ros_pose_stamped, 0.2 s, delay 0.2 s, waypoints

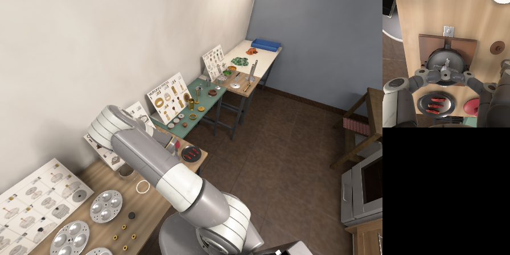R 497 17 55, 0 -1 -100, 84 54 -1, 17, tips 0 -22 156, 30 118 163, 0 18 158, -30 114 165. Base. Camera 10 122 976, 61 -30 -74, -44 -90 0
pose: {position: {x: 0.4972, y: 0.0170, z: 0.0553}, orientation: {x: 0.481, y: 0.877, z: -0.004, w: 0.002}}
gripper: {position: 0.0169}
thumb: {thumb_x: 0.0000, thumb_y: -0.0223, thumb_z: 0.1561}
index: {index_x: 0.0303, index_y: 0.1178, index_z: 0.1626}
middle: {middle_x: 0.0000, middle_y: 0.0179, middle_z: 0.1584}
ring: {ring_x: -0.0303, ring_y: 0.1140, ring_z: 0.1650}
base: {forward: 0.0000, left: 0.0000, turn_left: 0.000}

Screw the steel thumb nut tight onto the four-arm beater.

pose: {position: {x: 0.4981, y: 0.0156, z: 0.0503}, orientation: {x: 0.737, y: 0.676, z: -0.003, w: 0.000}}
gripper: {position: 0.0031}
thumb: {thumb_x: 0.0000, thumb_y: -0.0178, thumb_z: 0.1556}
index: {index_x: 0.0303, index_y: 0.1138, index_z: 0.1658}
middle: {middle_x: 0.0000, middle_y: 0.0063, middle_z: 0.1546}
ring: {ring_x: -0.0303, ring_y: 0.1094, ring_z: 0.1680}
base: {forward: 0.0003, left: 0.0000, turn_left: -0.001}
